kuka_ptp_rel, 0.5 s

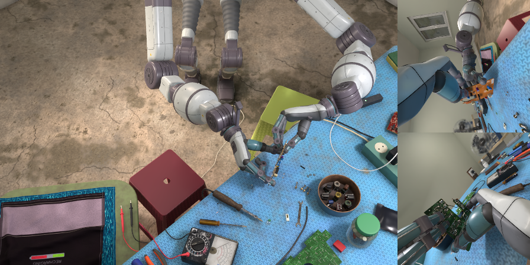R joints 82 -1 -35 83 17 -33 87, 960 245 72, 29 94 -19, 96 -28 5, 73, tips 22 -7 154, 21 118 155, 8 55 89. L joints 90 52 -32 90 116 -55 -120, 917 266 130, 83 -38 -40, 37 92 -11, 0, tips 21 -48 153, 28 -64 154, 6 -65 154. Torso joints 167. Camera 1746 44 1397, -56 -3 -83, -6 100 0

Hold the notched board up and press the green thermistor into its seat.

R: GRIP(57.8)
R: SET_middle({middle_x 0.0, middle_y -1.8, middle_z 5.2})
